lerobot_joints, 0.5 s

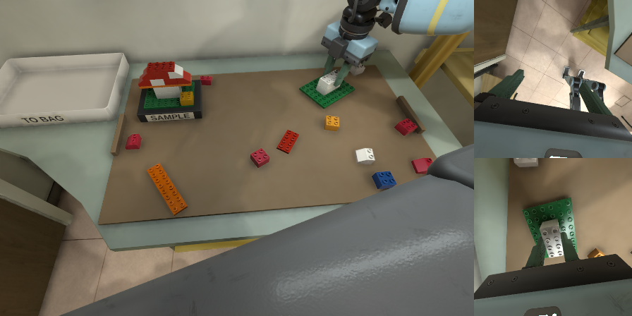R joints 129 55 -111 76 -82 78 -87, 581 -441 55, 1 0 -100, -96 -26 -1, 30. L joints 28 99 8 137 101 -88 47, 332 374 137, 0 0 -100, 0 -100 0, 110. Torso joints 367. Base. Head -20 58. Camera 193 -24 453, 50 -18 -85, -34 -94 0
{"right_j1.pos": 128.9, "right_j2.pos": 55.3, "right_j3.pos": -110.6, "right_j4.pos": 75.6, "right_j5.pos": -81.7, "right_j6.pos": 78.0, "right_j7.pos": -86.7, "right_grip.pos": 28, "left_j1.pos": 27.8, "left_j2.pos": 99.1, "left_j3.pos": 8.1, "left_j4.pos": 136.8, "left_j5.pos": 100.7, "left_j6.pos": -87.5, "left_j7.pos": 47.4, "left_grip.pos": 100, "t1.pos": 366.8, "forward.pos": 0.0, "left.pos": 0.0, "turn_left.pos": 0.0, "pan.pos": -20.0, "tilt.pos": 58.1}

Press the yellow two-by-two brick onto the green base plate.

{"right_j1.pos": 129.2, "right_j2.pos": 55.3, "right_j3.pos": -110.4, "right_j4.pos": 75.7, "right_j5.pos": -81.7, "right_j6.pos": 78.6, "right_j7.pos": -86.7, "right_grip.pos": 39, "left_j1.pos": 27.9, "left_j2.pos": 99.0, "left_j3.pos": 8.0, "left_j4.pos": 136.8, "left_j5.pos": 100.6, "left_j6.pos": -87.6, "left_j7.pos": 47.4, "left_grip.pos": 100, "t1.pos": 366.8, "forward.pos": 0.1, "left.pos": -0.2, "turn_left.pos": 0.0, "pan.pos": -20.0, "tilt.pos": 58.1}
